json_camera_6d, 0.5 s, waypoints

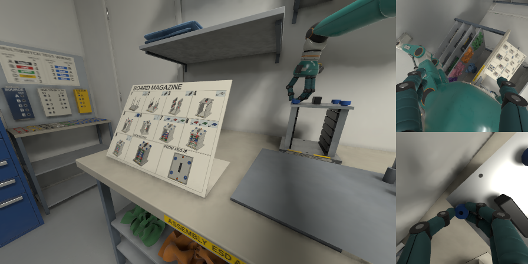R 437 -151 588, -2 90 44, 28 43 -86, 17, tips 0 -20 146, 12 14 145, -12 14 146. L -242 239 -309, 21 34 92, -25 -89 39, 126, tips 0 75 145, 12 -74 147, -12 -74 147. Base. Head -46 16. Camera 229, 0 -96 -28
{"right": {"position": [0.437, -0.151, 0.588], "rotation": [0.961, -0.107, 0.254, 0.275, 0.432, -0.859], "gripper": 0.017, "thumb": [0.000, -0.020, 0.146], "index": [0.012, 0.014, 0.145], "middle": [-0.012, 0.014, 0.146]}, "left": {"position": [-0.242, 0.239, -0.309], "rotation": [-0.946, 0.308, 0.101, -0.247, -0.888, 0.386], "gripper": 0.126, "thumb": [0.000, 0.075, 0.145], "index": [0.012, -0.074, 0.147], "middle": [-0.012, -0.074, 0.147]}, "base": [0.000, 0.000, 0.000], "head": [-0.801, 0.280]}

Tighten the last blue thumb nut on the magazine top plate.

{"right": {"position": [0.436, -0.153, 0.589], "rotation": [0.729, -0.292, 0.620, 0.685, 0.342, -0.644], "gripper": 0.025, "thumb": [0.000, -0.025, 0.146], "index": [0.012, 0.019, 0.146], "middle": [-0.012, 0.019, 0.146]}, "left": {"position": [-0.242, 0.239, -0.309], "rotation": [-0.946, 0.307, 0.101, -0.247, -0.888, 0.387], "gripper": 0.126, "thumb": [0.000, 0.075, 0.145], "index": [0.012, -0.074, 0.147], "middle": [-0.012, -0.074, 0.147]}, "base": [0.000, 0.000, 0.000], "head": [-0.801, 0.280]}
